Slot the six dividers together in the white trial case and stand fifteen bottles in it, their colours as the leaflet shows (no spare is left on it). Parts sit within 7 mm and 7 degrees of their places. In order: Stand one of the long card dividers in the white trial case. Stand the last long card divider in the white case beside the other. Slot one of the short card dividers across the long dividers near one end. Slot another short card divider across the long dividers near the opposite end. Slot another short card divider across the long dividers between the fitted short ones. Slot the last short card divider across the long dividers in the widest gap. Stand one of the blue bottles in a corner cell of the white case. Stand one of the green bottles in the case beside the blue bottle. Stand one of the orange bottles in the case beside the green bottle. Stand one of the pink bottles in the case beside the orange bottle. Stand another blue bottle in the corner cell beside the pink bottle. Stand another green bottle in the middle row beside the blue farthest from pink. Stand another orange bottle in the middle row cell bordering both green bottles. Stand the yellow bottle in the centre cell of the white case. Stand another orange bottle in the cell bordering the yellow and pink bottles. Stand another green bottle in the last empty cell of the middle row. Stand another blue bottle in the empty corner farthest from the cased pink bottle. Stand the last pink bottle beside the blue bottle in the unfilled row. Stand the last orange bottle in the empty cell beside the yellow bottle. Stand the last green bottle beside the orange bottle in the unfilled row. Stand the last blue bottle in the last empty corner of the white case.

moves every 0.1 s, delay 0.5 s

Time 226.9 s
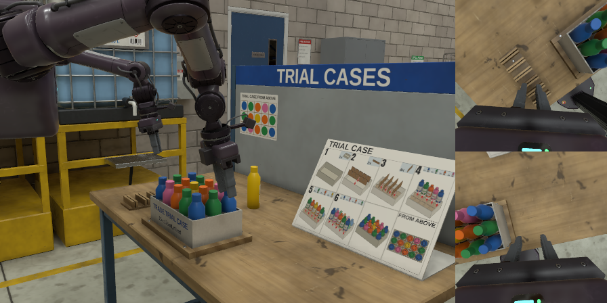C510 R499567485519598509545500411038e478467411 L437567608521598497486500401018e351477607

hold
hold
hold
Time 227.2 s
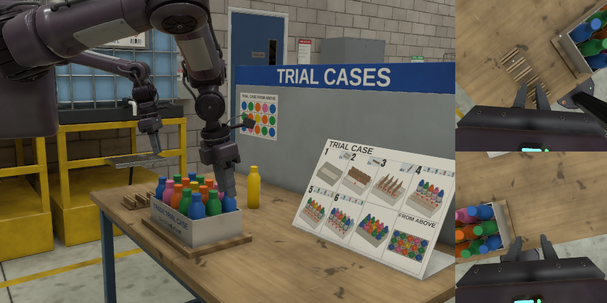C510 R499567485519598509545500411038e478467411 L437567608521598497486500401018e351477607

done
